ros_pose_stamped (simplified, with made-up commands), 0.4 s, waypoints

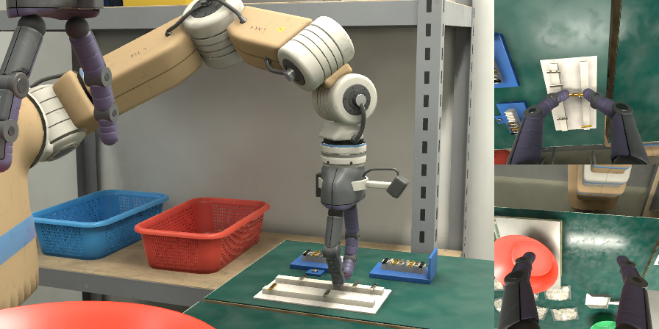R 379 -153 275, 0 0 -100, 0 100 0, 126, tips 0 -74 146, 0 74 147. L 495 313 41, 1 0 -100, -6 -100 0, 20, tips 0 18 146, 0 -19 146. Base. Camera 741 -669 355, -36 92 -16, 93 36 -1
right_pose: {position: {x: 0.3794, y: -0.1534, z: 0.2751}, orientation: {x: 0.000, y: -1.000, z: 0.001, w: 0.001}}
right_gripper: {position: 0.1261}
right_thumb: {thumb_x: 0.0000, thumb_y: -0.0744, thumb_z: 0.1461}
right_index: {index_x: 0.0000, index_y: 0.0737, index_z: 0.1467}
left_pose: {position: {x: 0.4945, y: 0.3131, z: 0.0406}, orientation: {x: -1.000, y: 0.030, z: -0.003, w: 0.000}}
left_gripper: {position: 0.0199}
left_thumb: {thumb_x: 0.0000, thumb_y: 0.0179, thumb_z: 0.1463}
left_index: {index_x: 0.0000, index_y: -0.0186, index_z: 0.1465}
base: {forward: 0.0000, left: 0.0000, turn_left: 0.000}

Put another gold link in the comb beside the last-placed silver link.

right_pose: {position: {x: 0.3793, y: -0.1526, z: 0.2753}, orientation: {x: 0.000, y: -1.000, z: 0.001, w: 0.001}}
left_pose: {position: {x: 0.4607, y: 0.4035, z: 0.0498}, orientation: {x: -1.000, y: 0.022, z: -0.002, w: 0.002}}
left_gripper: {position: 0.0052}
left_thumb: {thumb_x: 0.0000, thumb_y: 0.0134, thumb_z: 0.1450}
left_index: {index_x: 0.0000, index_y: -0.0116, index_z: 0.1445}
base: {forward: 0.0000, left: -0.0001, turn_left: 0.000}
